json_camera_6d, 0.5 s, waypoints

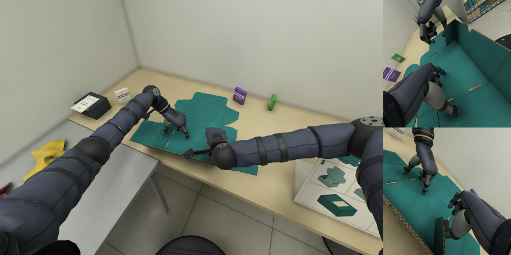R 72 69 659, -1 43 90, -4 -90 43, 20, tips 15 23 107, 17 71 108, 6 44 74, -10 40 66, -22 39 60. L -67 32 755, 0 70 72, -96 -20 19, 67, tips 16 10 123, 15 -99 125, 6 -44 74, -10 -40 66, -21 -39 60. Base. Head 6 49. Camera 604, 0 -66 -75
{"right": {"position": [0.072, 0.069, 0.659], "rotation": [-0.999, 0.034, -0.022, -0.040, -0.904, 0.425], "gripper": 0.020, "thumb": [0.015, 0.023, 0.107], "index": [0.017, 0.071, 0.108], "middle": [0.006, 0.044, 0.074], "ring": [-0.010, 0.040, 0.066], "little": [-0.022, 0.039, 0.060]}, "left": {"position": [-0.067, 0.032, 0.755], "rotation": [-0.275, 0.689, -0.671, -0.962, -0.199, 0.190], "gripper": 0.067, "thumb": [0.016, 0.010, 0.123], "index": [0.015, -0.099, 0.125], "middle": [0.006, -0.044, 0.074], "ring": [-0.010, -0.040, 0.066], "little": [-0.021, -0.039, 0.060]}, "base": [0.000, 0.000, 0.000], "head": [0.105, 0.855]}

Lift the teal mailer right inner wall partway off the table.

{"right": {"position": [0.152, 0.095, 0.617], "rotation": [-0.999, 0.033, -0.023, -0.040, -0.904, 0.426], "gripper": 0.020, "thumb": [0.016, 0.023, 0.107], "index": [0.017, 0.071, 0.108], "middle": [0.006, 0.043, 0.075], "ring": [-0.010, 0.041, 0.067], "little": [-0.021, 0.039, 0.060]}, "left": {"position": [-0.071, 0.047, 0.766], "rotation": [-0.269, 0.677, -0.685, -0.963, -0.204, 0.175], "gripper": 0.051, "thumb": [0.019, 0.007, 0.123], "index": [0.017, -0.091, 0.127], "middle": [0.006, -0.044, 0.074], "ring": [-0.010, -0.040, 0.066], "little": [-0.021, -0.040, 0.059]}, "base": [0.001, 0.000, 0.000], "head": [0.102, 0.853]}
